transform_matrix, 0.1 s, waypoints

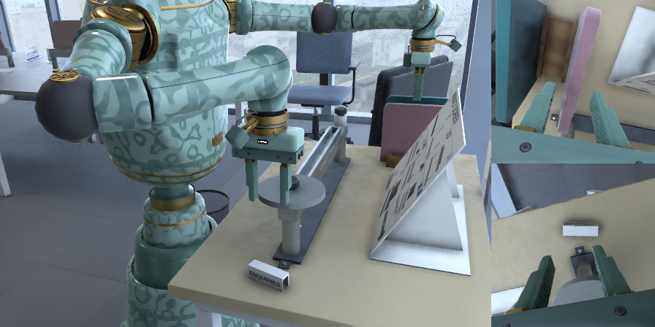R 402 -327 200, -1 0 -100, -100 2 1, 46. L 608 359 218, -1 0 -100, 2 -100 0, 42. Base. Camera 644 -1009 559, -35 85 -38, 93 37 -4
right matrix: -0.017 -1.000 -0.010 0.402 -1.000 0.017 -0.001 -0.327 0.001 0.010 -1.000 0.200; gripper: 0.046
left matrix: 1.000 0.016 -0.005 0.608 0.016 -1.000 0.003 0.359 -0.005 -0.003 -1.000 0.218; gripper: 0.042
base: 0.000 0.000 0.000

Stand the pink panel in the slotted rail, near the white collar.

right matrix: -0.017 -1.000 -0.002 0.403 -1.000 0.017 -0.001 -0.327 0.001 0.002 -1.000 0.199
left matrix: 1.000 0.014 -0.005 0.613 0.014 -1.000 0.002 0.356 -0.005 -0.002 -1.000 0.168
